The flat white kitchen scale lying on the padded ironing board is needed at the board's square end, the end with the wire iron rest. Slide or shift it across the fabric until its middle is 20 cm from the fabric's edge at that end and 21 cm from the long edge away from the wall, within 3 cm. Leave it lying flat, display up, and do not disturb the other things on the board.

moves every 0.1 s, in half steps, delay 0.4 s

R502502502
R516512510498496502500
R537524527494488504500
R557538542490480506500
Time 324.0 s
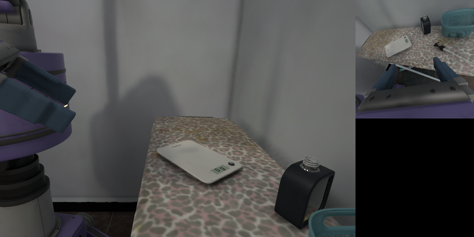C517 R465520322571558539542510410094e391435308

R568546552488474508500
R574550556486474508500
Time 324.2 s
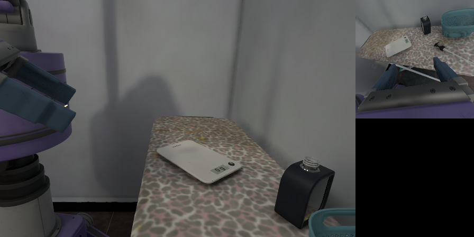C517 R466520322571558540542510410094e391435308

R574552556486474508500
R572554554486474508500
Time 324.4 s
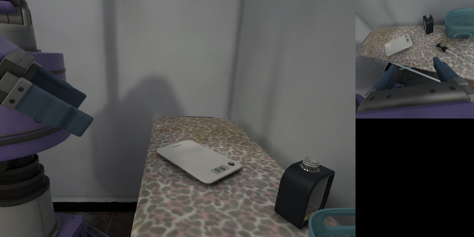C517 R469522324569560541545509411094e396436308

R572556552486472508500
R570558552486472506500
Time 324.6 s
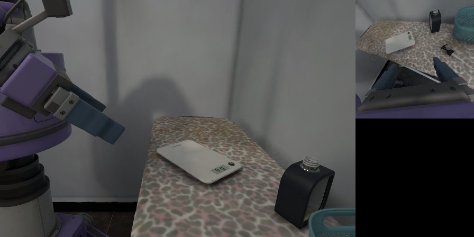C517 R478529331561564546556506417094e408438308

R569560550486474506500
R567562550488474508500
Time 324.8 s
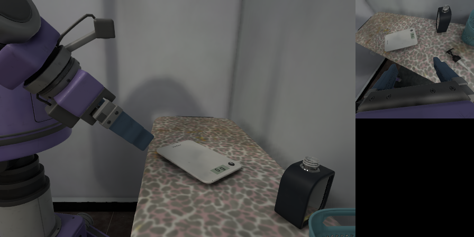C517 R484533336556567548562504421094e421440311

R569564550486474508500
R567566544486474506500
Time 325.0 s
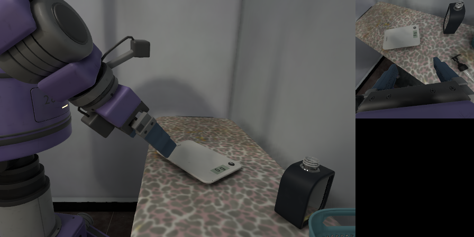C517 R494541343547572551572502431094e435443315

R565568544486474506500
R557560538488478506500
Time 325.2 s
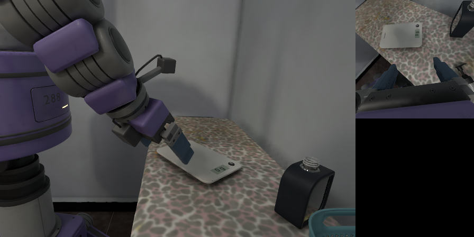C517 R501547348540576552579501438094e447446320

R543546531490484504500
R526530517494490502500
